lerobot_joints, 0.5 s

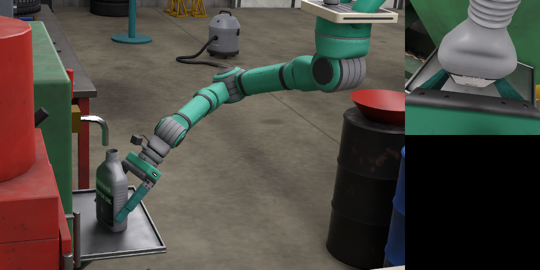R joints 70 72 -106 116 -144 50 -134, 692 -52 51, 66 19 -72, 27 -96 0, 115. Camera 999 1639 900, -30 -89 -34, -95 30 6
{"j1.pos": 70.2, "j2.pos": 71.6, "j3.pos": -106.4, "j4.pos": 115.9, "j5.pos": -143.7, "j6.pos": 49.6, "j7.pos": -133.7, "grip.pos": 90}

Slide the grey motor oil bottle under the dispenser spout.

{"j1.pos": 68.7, "j2.pos": 66.9, "j3.pos": -103.3, "j4.pos": 115.8, "j5.pos": -152.0, "j6.pos": 61.0, "j7.pos": -122.7, "grip.pos": 82}
